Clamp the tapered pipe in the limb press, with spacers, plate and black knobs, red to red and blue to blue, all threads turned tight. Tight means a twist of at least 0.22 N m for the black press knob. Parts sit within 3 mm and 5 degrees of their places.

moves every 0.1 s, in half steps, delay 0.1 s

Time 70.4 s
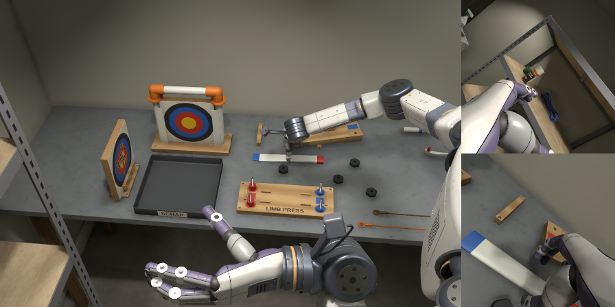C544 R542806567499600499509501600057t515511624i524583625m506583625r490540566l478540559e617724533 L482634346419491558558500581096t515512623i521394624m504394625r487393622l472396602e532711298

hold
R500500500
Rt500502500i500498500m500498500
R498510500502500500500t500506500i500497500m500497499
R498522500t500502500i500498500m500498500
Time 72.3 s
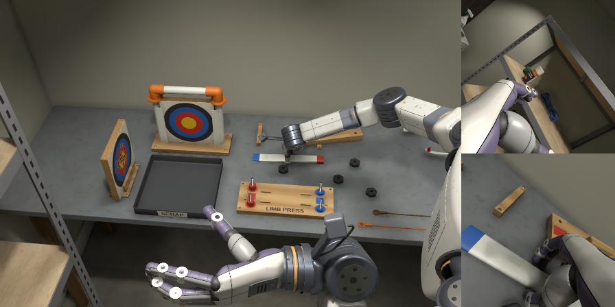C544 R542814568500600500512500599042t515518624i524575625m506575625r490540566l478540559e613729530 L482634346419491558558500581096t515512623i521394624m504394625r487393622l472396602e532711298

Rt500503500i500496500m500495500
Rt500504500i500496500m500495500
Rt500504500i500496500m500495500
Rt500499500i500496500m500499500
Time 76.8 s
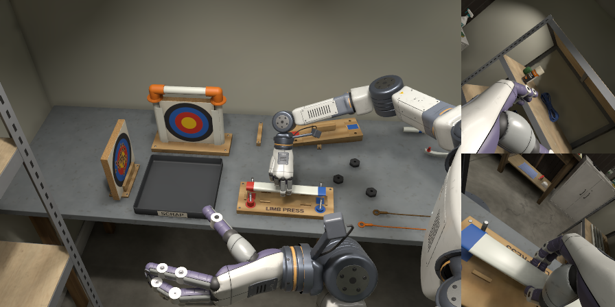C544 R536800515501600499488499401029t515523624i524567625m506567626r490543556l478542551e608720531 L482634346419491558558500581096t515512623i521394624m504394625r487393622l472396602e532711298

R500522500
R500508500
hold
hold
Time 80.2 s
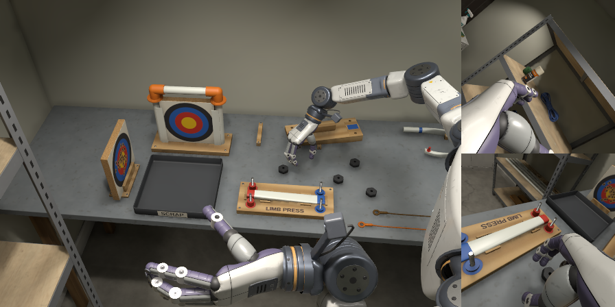C544 R554795548508597476406500467050t515514624i524579625m507579626r490541565l478539559e637713539 L482634346419491558559500581096t515512623i521394624m504394625r487393622l472396602e532711298

R542494570500572498500
R541494568504570499500
R538494561508562499500
R533496553510556496500
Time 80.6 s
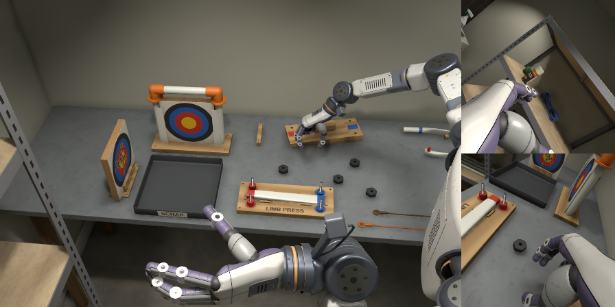C544 R562794564495597474402501520050t515514624i524579625m507579626r490540566l479539559e650707539 L482634346419491558559500581096t515512623i521394624m504394625r487393622l472396602e532711298

R528494548510552496500
R523496541508544497500
R520496537507540495500
R520498537509540492500
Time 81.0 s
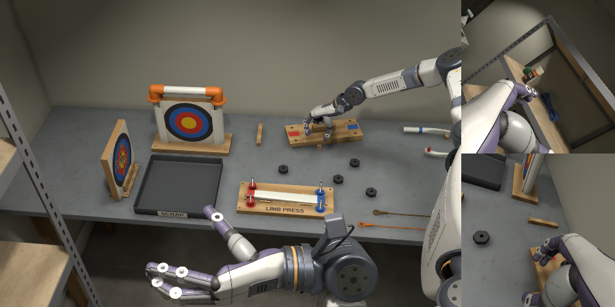C544 R568793575489598484417500555050t515514624i524579625m507579626r490540566l479539559e656702538 L482634346419491558558500581096t515512623i521394624m504394625r487393622l472396602e532711298

R523498543509544491500
R528498550508552489500
R529496556510558488500
R532500562508564489500e475504506
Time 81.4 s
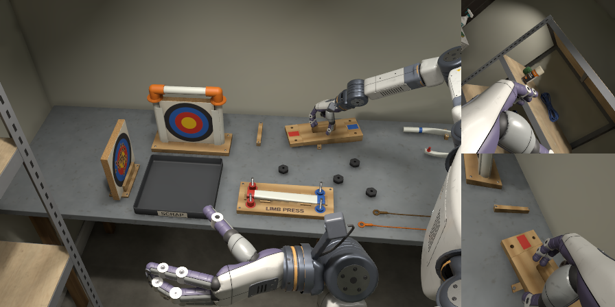C544 R574792584492599493440501580050t515514624i524579625m507579626r490540566l479539559e657701538 L482634346419491558558500581096t515512623i521394624m504394625r487393622l472396602e532711298

R533504566506566489500e464506506
R525508553505552491500
R520512535503536491500
R511508516501518496500
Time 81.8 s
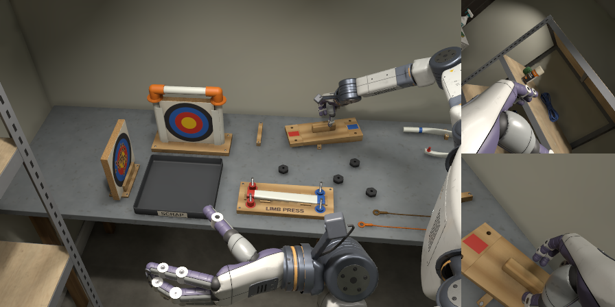C544 R580793597498600500480500598050t515514624i524579625m507579626r490540566l479539559e650703539 L482634346419491558558500581096t515512623i521394624m504394625r487393622l472396602e532711298

R503504504500506498500
hold
hold
R500516500t500505500i500495500m500494500
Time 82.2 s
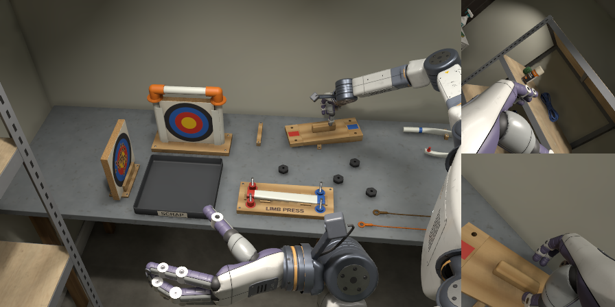C544 R582794599500600500488500599050t515514624i524579625m507579626r490540566l479539559e648704540 L482634346419491558558500581096t515512623i521394624m504394625r487393622l472396602e532711298

R500530500
R500536498t500505500i500495500m500494500
R500534498t500504500i500496500m500494500
R500526500t500504500i500496500m500494500
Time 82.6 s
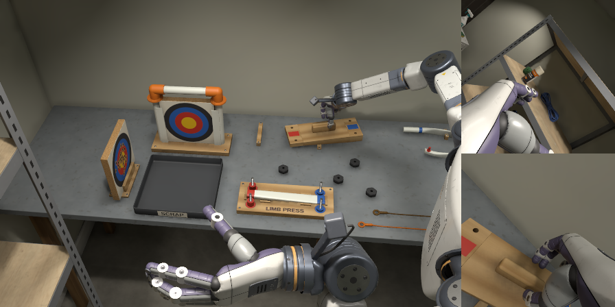C544 R582799599500600500488500599041t515519624i524574625m507574626r490540566l479539559e646706540 L482634346419491558558500581096t515512623i521394624m504394625r487393622l472396602e532711298

R500516500t500504500i500496500m500494500
R500508498t500504500i500496500m500494500
Rt500504500i500496500m500494500
Rt500504500i500496500m500494499
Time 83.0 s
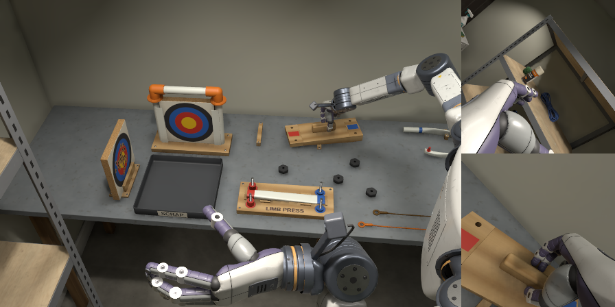C544 R582803599500600500488500599030t515523624i524570625m507567626r490540566l479539559e644708539 L482634346419491558558500581096t515512623i521394624m504394625r487393622l472396602e532711298

Rt500505500i500496500m500494499
Rt500505500i500496500m500499499
R500500500t500505500i500496500
Rt500500499i500496500
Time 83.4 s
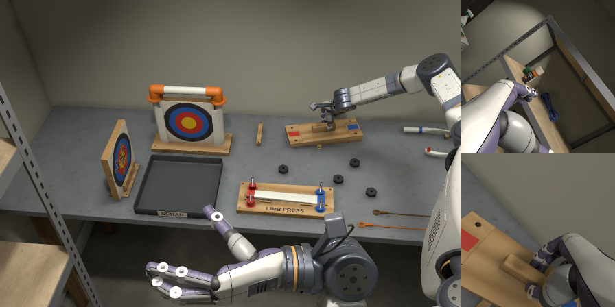C544 R582803599500600500488500599021t515527625i524565625m507562626r490540566l479539559e644708539 L482634347419491558558500581096t515512623i521394624m504394625r487393622l472396602e532711298

Rt500499500i500495500
Rt500507498i499498499m500497499
R500498500t501518496i499494498m499493498r500500498l500500498
R497490492t503528490i498491496m499489495r500500497l501500497
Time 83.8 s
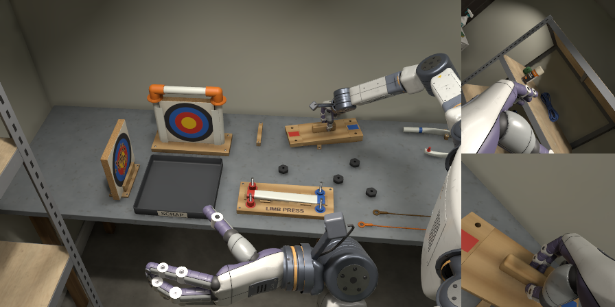C544 R582803599500600500488500599019t515528624i524562625m507562625r490540566l479539559e644708539 L482634347419491558558500581096t515512623i521394624m504394625r487393622l472396602e532711298

R491478481500502502500t503529490i498488496m499488495
R480468463500504502500t503527490i498487495m499487494r500500497l501501497
R471462448500504500500r500500497
R465464437500504500500l500500498
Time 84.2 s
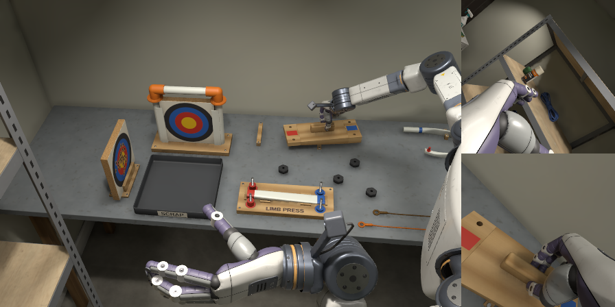C544 R579799593500600500490500599016t515531624i523562625m506562625r490540562l479540556e646706539 L482634347419491558558500581096t515512623i521394624m504394625r487393622l472396602e532711298

R462468429500506500500r500500497l500500498
R461472423500506500500e488494502
R458472418498506500500r500501497l500501498e480494503
R456472414498508500500e472500502
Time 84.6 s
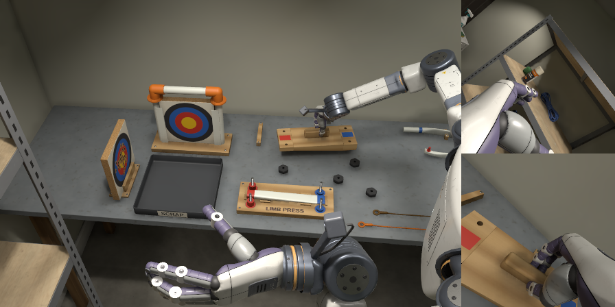C544 R571793577500600500494500600016t515531624i523562625m506562625r490540559l479540554e645705540 L482634347419491558558500581096t515512623i521394624m504394625r487393622l472396602e532711298

R453472410498508500500e464506502
R451472409498506500500r500501498l500501498e458506501
R453474410498506500500e453508499
R453474410498508500500e447506498
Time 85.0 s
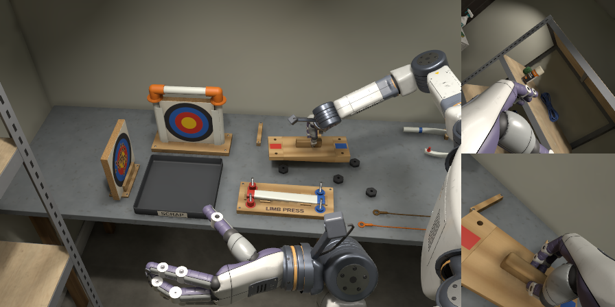C544 R561787558499600499500501600016t515531624i523562625m506562625r490541557l478541552e639705540 L482634347419491558558500581096t515512623i521394624m504394625r487393622l472396602e532711298

R455474412500508500500r499502499e441508495
R455476410500508500500e438506494
R455480412498506500500
R456482416498506500500
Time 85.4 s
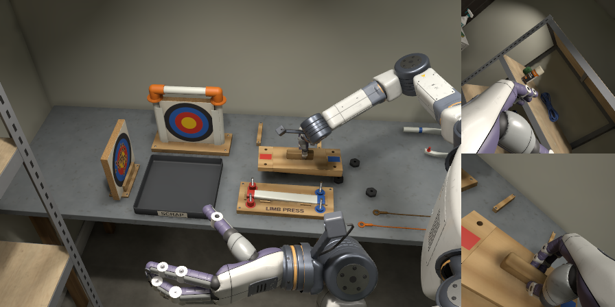C544 R551782539499600500506501600016t515531624i523562625m506562625r490543556l478542551e626706539 L482634347419491558558500581096t515512623i521394624m504394625r487393622l472396602e532711298

R459488420498508500500
R462496425500506500500
R465504433500506500500e438514478
R474516452e450514480
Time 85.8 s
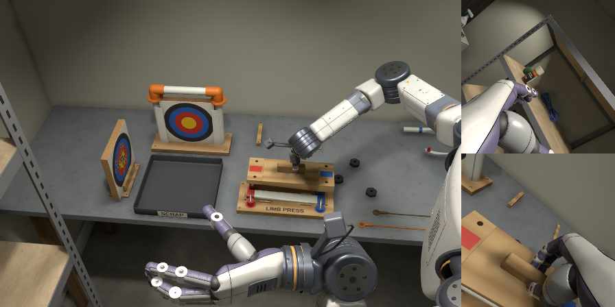C544 R542781521498600499511501599016t515531624i523562625m506562625r490543556l478542551e612710535 L482634347419491558558500581096t515512623i521394624m504394625r487393622l472396602e532711298

R485522472e471514486
R496516488e489508494
hold
hold
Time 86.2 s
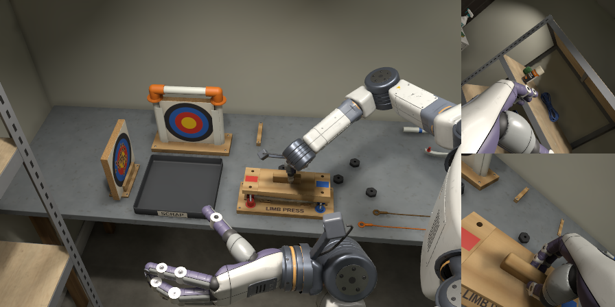C544 R539785516499600499512501599016t515531624i523562625m506562625r490543556l478542551e605713532 L482634347419491558558500581096t515512623i521394624m504394625r487393622l472396602e532711298

Rt502526490m500486493
R500496498
R498496498499498496500
R498496498499496494500
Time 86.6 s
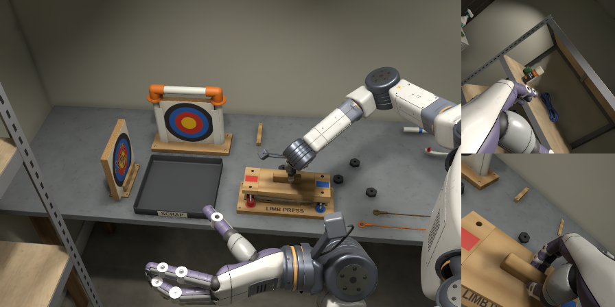C544 R539785516499600499512501599016t515531624i523562625m506562625r490543556l478542551e605713532 L482634347419491558558500581096t515512623i521394624m504394625r487393622l472396602e532711298

hold
R500498498
R500502498
R502506500
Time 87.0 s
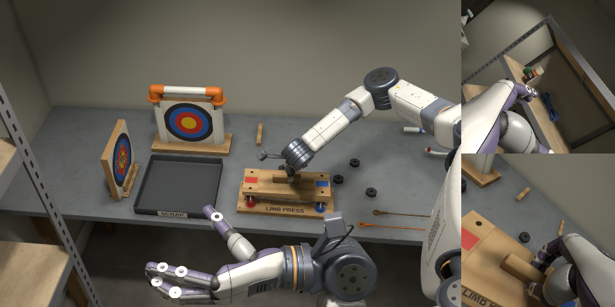C544 R539785516501600498510501599016t515531624i524562625m507562625r490543556l478542551e604713532 L482634347419491558558500581096t515512623i521394624m504394625r487393622l472396602e532711298

R502508500
R500508500
R500508500
R500508500
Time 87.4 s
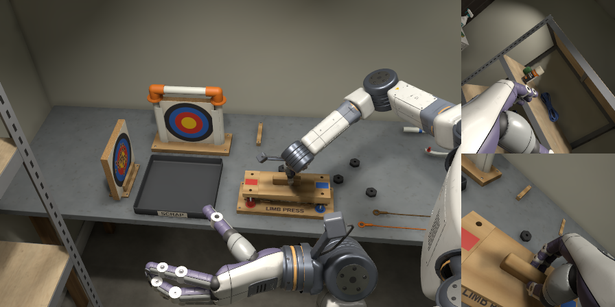C544 R539787516501600499510501599016t515531624i524562625m507562625r490543556l478542551e604714531 L482634347419491558558500581096t515512623i521394624m504394625r487393622l472396602e532711298

R502508498
R502508498
R500508500
R500508500
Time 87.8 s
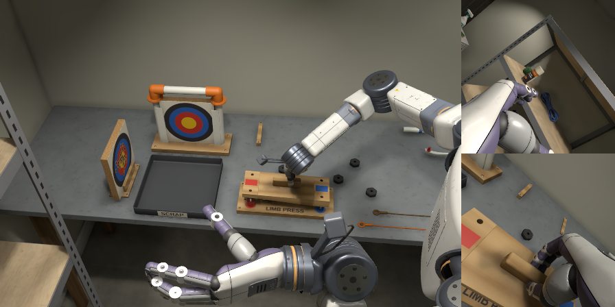C544 R539789516501600499510501599016t515531624i524562625m507562625r490543556l478542551e604715531 L482634347419491558558500581096t515512623i521394624m504394625r487393622l472396602e532711298

R500506498
R500506498
R500508500
R502508500
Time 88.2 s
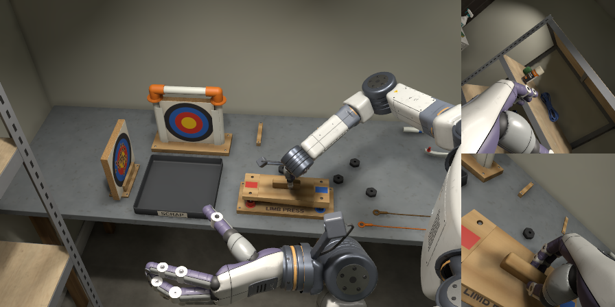C544 R539792516501600499510501599016t515531624i524562625m507562625r490543556l478542551e603716531 L482634347419491558558500581096t515512623i521394624m504394625r487393622l472396602e532711298

R502508500
R500508498
R500508498
R500506500
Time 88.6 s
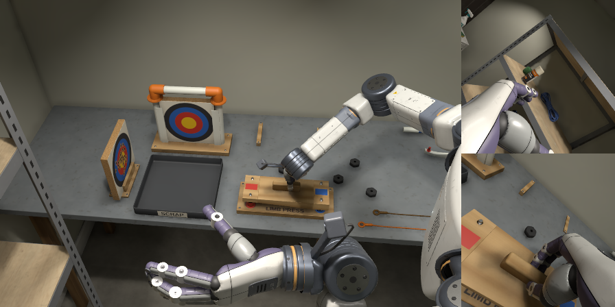C544 R539794516501600499510501599016t515531624i524562625m507562625r490543556l478542551e603717530 L482634347419491558558500581096t515512623i521394624m504394625r487393622l472396602e532711298

R502508500
R502506500
R500502500
hold
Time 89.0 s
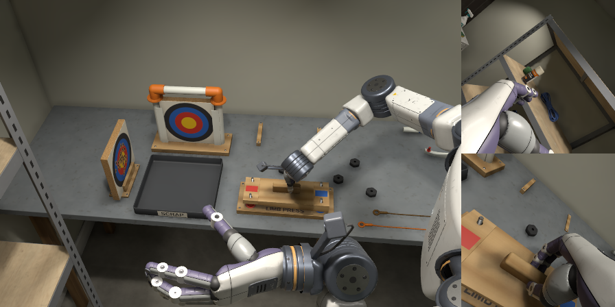C544 R539796516501600499510501599016t515531624i524562625m507562625r490543556l478542551e603718530 L482634347419491558558500581096t515512623i521394624m504394625r487393622l472396602e532711298

hold
R500498498t501520493i499490497m499489495
Rt500507498i500497499m500496498
R500496500t500499500i500501500m500501500
R502492500t500497500i500503500m500503500
R506474501501500506500t500495500i500505500m500505500
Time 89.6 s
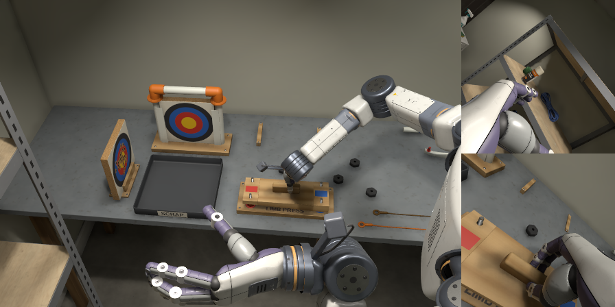C544 R539796516501600499510501599020t515529625i524563625m507563625r490543556l478542551e603718530 L482634347419491558558500581096t515512623i521394624m504394625r487393622l472396602e532711298

R515458508502498512500t500484500i500518500m500517500r500498504l500498504e532472521
R540454524504492522500t500484500m500517500r500499504l500499503
R565460540503486532500t500488500i500512500r500498507l501498506
R581480550500484540500
